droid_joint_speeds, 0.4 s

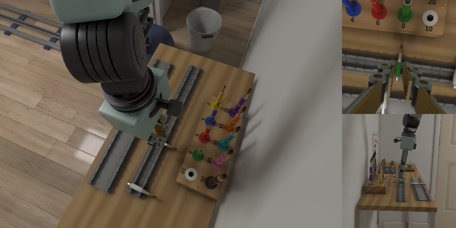R joints -32 51 93 14 32 113, 742 499 882, 0 15 -99, 100 -4 -1, 16. Torso joints 164. Camera 882 595 1427, -36 -15 -92, -37 93 -1

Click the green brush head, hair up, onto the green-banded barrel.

[-0.03, 0.02, -0.04, -0.15, 0.04, 0.15, 0.91, 0.000]
